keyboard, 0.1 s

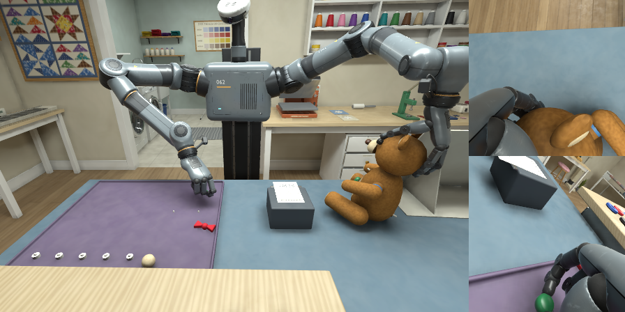R -111 441 650, 0 100 -2, 58 -2 -81, 7, tips 16 30 107, 25 61 109, 6 45 64, -14 43 57. L 437 250 545, -40 79 47, -53 -61 59, 96, tips 18 14 121, 29 -105 123, 6 -107 124, -17 -97 121. Base. Camera 469, -1 42 91, 100 2 0

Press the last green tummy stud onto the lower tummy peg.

R> d15 r18 w2 k4 q5 j2 x7 thumb 0 -1 1 index 0 1 1 middle 0 0 -1 L> x7
